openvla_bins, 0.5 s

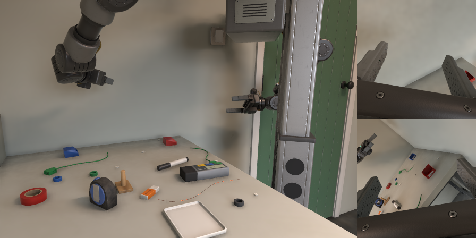R 255 -67 1238, -100 5 -7, -4 43 90, 110. L -291 -148 947, 14 -1 99, 96 25 -13, 80. Base. Camera 342, 0 -98 -20

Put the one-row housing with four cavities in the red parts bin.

128 128 128 128 128 128 255 190 141 191 70 114 117 50 128 128 128
